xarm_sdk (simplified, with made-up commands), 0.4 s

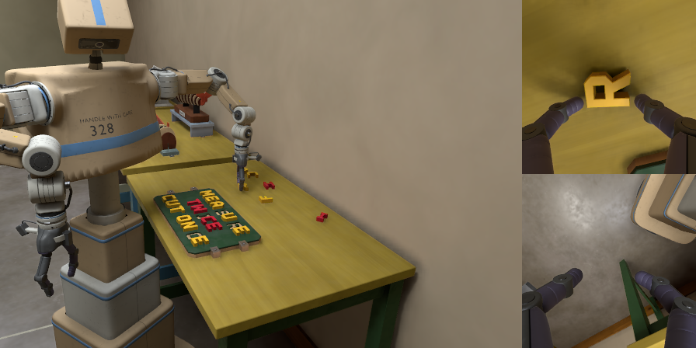R 320 -386 102, 0 0 -100, -33 94 0, 59, tips 0 -38 146, 0 37 146. L 191 554 4, 0 0 -100, 66 -75 0, 57, tips 0 37 146, 0 -37 146. Base. Camera 1115 -857 701, -47 81 -36, 85 52 5
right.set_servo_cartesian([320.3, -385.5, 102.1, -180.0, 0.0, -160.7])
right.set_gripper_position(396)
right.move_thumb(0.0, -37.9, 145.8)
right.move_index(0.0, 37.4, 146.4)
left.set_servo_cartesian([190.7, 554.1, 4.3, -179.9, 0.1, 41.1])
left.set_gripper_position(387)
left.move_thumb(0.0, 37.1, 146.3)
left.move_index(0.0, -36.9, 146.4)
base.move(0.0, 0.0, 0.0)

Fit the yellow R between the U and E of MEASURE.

right.set_servo_cartesian([320.2, -385.2, 102.2, -180.0, 0.0, -160.7])
right.set_gripper_position(399)
right.move_thumb(0.0, -38.1, 145.8)
right.move_index(0.0, 38.3, 146.5)
left.set_servo_cartesian([191.1, 554.9, 3.1, -180.1, -0.2, 41.6])
left.set_gripper_position(215)
left.move_thumb(0.0, 28.4, 146.3)
left.move_index(0.0, -28.5, 146.4)
